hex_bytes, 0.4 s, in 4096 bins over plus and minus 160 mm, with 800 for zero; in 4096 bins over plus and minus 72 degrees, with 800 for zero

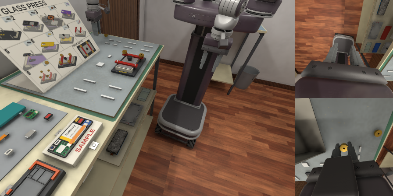R -292 333 939, -2 100 0, 17 0 99, 25. L 273 306 541, 0 100 1, -90 0 44, 40. Base. Camera 1253, 4 68 73, 100 -6 0

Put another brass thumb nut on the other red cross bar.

41D4577727FF804496FFF80080080080080080093B800800800
